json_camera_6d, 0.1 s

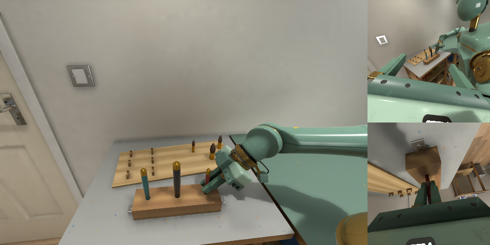R 66 184 437, -68 68 28, 10 47 -88, 10. L -380 148 -93, 62 -28 74, 72 59 -38, 110. Base. Head -38 27. Camera 1255, 0 -89 -46
{"right": {"position": [0.066, 0.184, 0.437], "rotation": [0.730, 0.569, 0.380, 0.096, 0.465, -0.880], "gripper": 0.010}, "left": {"position": [-0.380, 0.148, -0.093], "rotation": [0.327, -0.759, -0.563, 0.715, 0.588, -0.377], "gripper": 0.110}, "base": [0.000, 0.000, 0.000], "head": [-0.662, 0.472]}

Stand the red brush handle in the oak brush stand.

{"right": {"position": [0.066, 0.184, 0.437], "rotation": [0.730, 0.569, 0.380, 0.096, 0.465, -0.880], "gripper": 0.000}, "left": {"position": [-0.377, 0.140, -0.088], "rotation": [0.322, -0.726, -0.607, 0.699, 0.615, -0.365], "gripper": 0.110}, "base": [0.000, 0.000, 0.000], "head": [-0.660, 0.472]}
